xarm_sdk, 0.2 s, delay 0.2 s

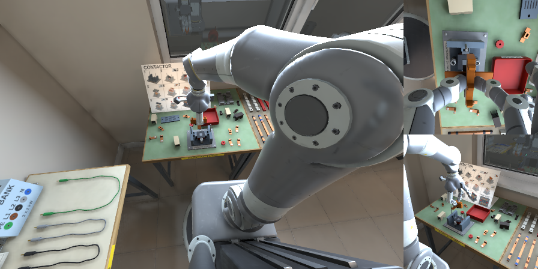R 459 141 188, 7 1 -100, 100 4 7, 6, tips 0 -17 175, 30 94 176, 0 12 177, -30 98 175. Base. Head -3 56. Camera 10 152 703, 56 -3 -83, -6 -100 0
arm.set_servo_cartesian([459.4, 140.6, 187.7, 176.1, -0.3, 92.5])
arm.set_gripper_position(31)
arm.move_thumb(0.0, -16.9, 174.8)
arm.move_index(30.3, 94.3, 175.9)
arm.move_middle(0.0, 12.0, 177.2)
arm.move_ring(-30.3, 98.0, 175.1)
base.move(0.0, 0.0, 0.0)
head.move(-3.4, 55.8)

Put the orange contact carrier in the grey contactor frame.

arm.set_servo_cartesian([454.5, 130.2, 111.8, 176.7, -0.2, 93.2])
arm.set_gripper_position(0)
arm.move_thumb(0.0, 0.1, 167.1)
arm.move_index(30.3, 94.1, 175.8)
arm.move_middle(0.0, -14.1, 163.5)
arm.move_ring(-30.3, 95.9, 176.2)
